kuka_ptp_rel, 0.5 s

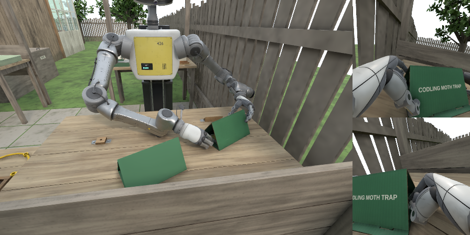R joints 59 17 -87 80 -18 -14 138, 566 264 13, -18 76 -62, 88 41 24, 0, tips 22 47 87, 18 53 135, 7 47 80, -11 44 71. L joints -30 45 20 116 -108 24 -151, 456 424 56, 58 -54 -61, -80 -54 -28, 50, tips 11 -4 129, 16 -94 131, 7 -47 80, -11 -44 71. Torso joints 679. Base. Camera 1135 63 471, -86 6 -50, 7 100 1

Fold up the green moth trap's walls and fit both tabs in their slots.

L: PTP_REL {A1 -0.69, A2 0.57, A3 -0.96, A4 -0.06, A5 0.69, A6 -2.57, A7 -1.11}
L: GRIP(35.3)
L: SET_index({index_x 0.2, index_y 4.3, index_z 0.2})
